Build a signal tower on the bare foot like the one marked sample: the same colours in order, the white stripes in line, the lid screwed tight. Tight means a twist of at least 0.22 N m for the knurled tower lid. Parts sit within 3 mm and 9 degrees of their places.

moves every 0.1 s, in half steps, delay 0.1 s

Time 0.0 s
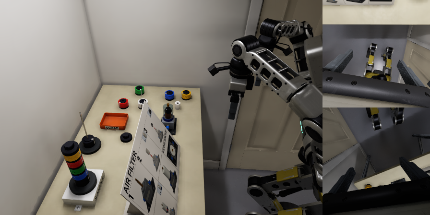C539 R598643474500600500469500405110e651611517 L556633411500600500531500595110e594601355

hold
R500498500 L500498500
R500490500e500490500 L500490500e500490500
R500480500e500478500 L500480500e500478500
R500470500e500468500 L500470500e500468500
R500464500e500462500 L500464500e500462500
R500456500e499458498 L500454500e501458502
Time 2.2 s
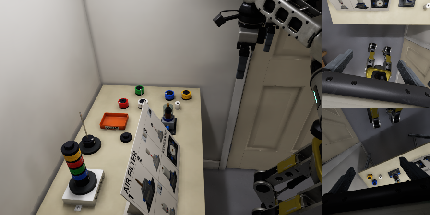C539 R598604474500600500469500405110e651573517 L556593411500600500531500595110e594563355

R500462500e500460500 L500462500e500460500
R500462500e500460500 L500464500e499460498
R500460500e500460500 L500460500e500460500
R500460500e500460500 L500458500e500460500
R500460500e500460500 L500460500e500460500
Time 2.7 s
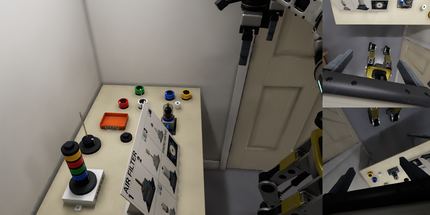C539 R598593474500600500469500405110e651562517 L556582411500600500531500595110e594552355

R500466500e501462502 L500468500e499460498
R500476500e501466504 L500476500e500464494
R500486500e501480504 L500486500e501478496
L500494500
hold
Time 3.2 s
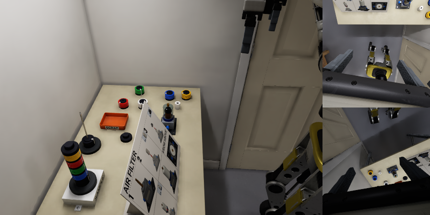C539 R598585474500600500468500405110e651552517 L556574411500600500531500595110e594542355

hold
hold
B500500501
B500500508
B500500518
B500500530
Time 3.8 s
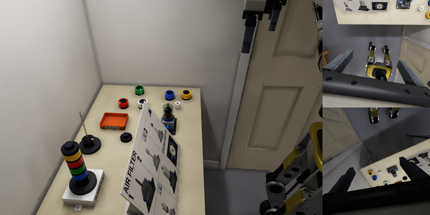C539 R597585474500600500469500405110e650553517 L556574410500600500530500595110e595542354

L499500498 B500500541
L499500498 B500500551
R499500498 B500500559
L499500498 B500500566
B500500571
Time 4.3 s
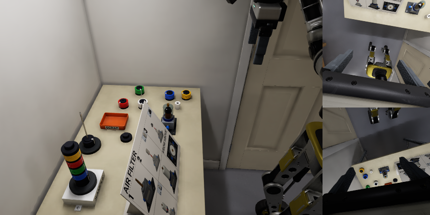C539 R588585463500600500486500401110e633553514 L558574394500600500514500599110e606542345

B500500575
L502500499 B500500577
B500500577
B500500575
L500498500 B500500571
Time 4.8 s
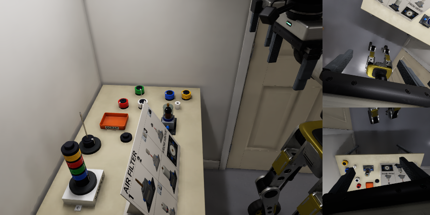C539 R577585441500600500514500401110e605552503 L567574366500600500486500599110e627542332

B500500566
B500500560
B500500552
B500500543
L499500503 B500500532
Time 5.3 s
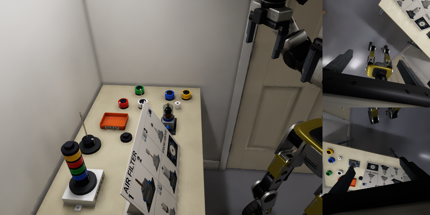C539 R572585421500600500538500407110e584552488 L581574345500600500462500593110e647542328

B500500521
B500500509
R499500503 L499500503 B505500503
B514500502
B526500504
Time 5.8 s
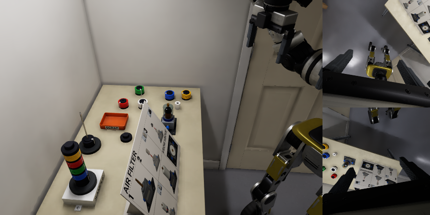C539 R572584415500600500544500410110e579553483 L586574341500600500456500590110e653542327

B537500505
B546500507
B554501508
B560501509
B563501510
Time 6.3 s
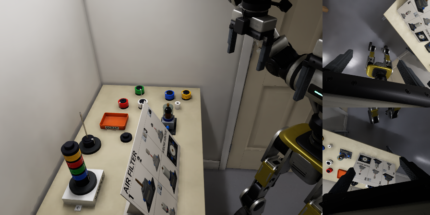C539 R552585403500600500546500411110e558553471 L568574330500600500454500589110e635542318

B564500510
B564500510
B561500509
B555501508
B548501507
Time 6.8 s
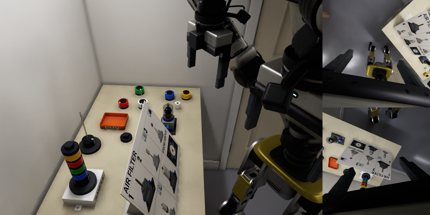C539 R521585383500600500549500413110e525553452 L540574310500600500450500587110e608542301

B540500506
B530500505
B518500503
hold
hold
